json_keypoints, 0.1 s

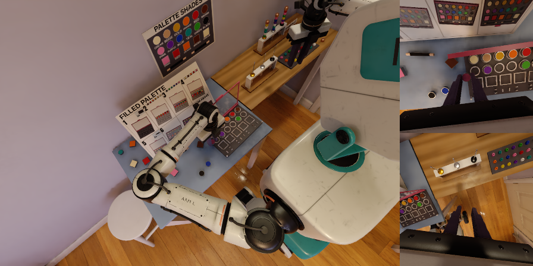R 399 -340 231, 0 0 -100, -41 -91 0, 30. L 411 124 56, 0 1 -100, 10 -100 -1, 25. Base. Camera 115 289 857, 41 -16 -90, -60 -79 -13
{"right": {"points": [399.6, -340.4, 351.5, 409.8, -317.4, 231.6, 389.1, -362.7, 231.4]}, "left": {"points": [410.5, 122.7, 176.4, 413.0, 101.7, 56.1, 408.5, 146.3, 56.6]}, "base": [0.0, 0.0, 0.000]}

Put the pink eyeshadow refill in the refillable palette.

{"right": {"points": [399.3, -340.5, 351.5, 409.6, -317.4, 231.6, 389.0, -362.6, 231.4]}, "left": {"points": [417.5, 97.8, 166.4, 420.1, 78.2, 46.3, 416.2, 118.1, 46.4]}}
